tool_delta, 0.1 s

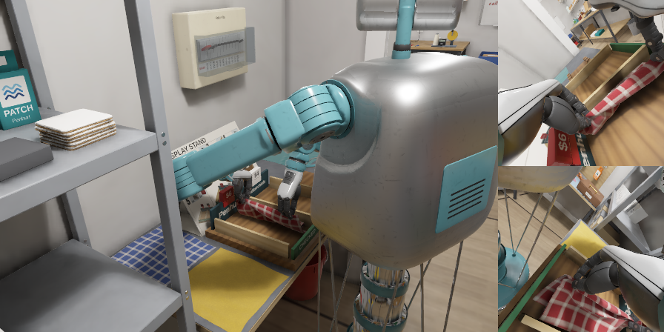R 104 631 997, 6 100 8, -64 10 -76, 0, tips 16 44 124, 20 58 125, 4 48 125. L -42 630 1102, 7 99 9, -59 11 -80, 0, tips 15 -37 124, 21 -51 126, 4 -51 125. Base. Camera 742, -2 42 91, 100 4 0

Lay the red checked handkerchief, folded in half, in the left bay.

R502511506497500501500t500510497i500496499m500496498 L500513506497500498500t500495499i500503499m500501500 B500500500
